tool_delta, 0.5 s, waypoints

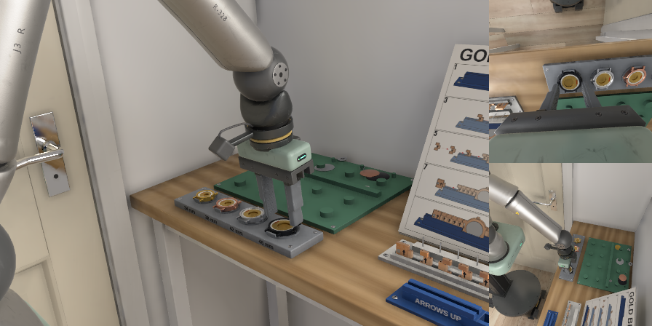R 27 366 742, 8 99 7, -68 0 74, 44. Camera 404, -3 35 94, 100 9 0

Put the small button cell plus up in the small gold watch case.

R315538498493483478471
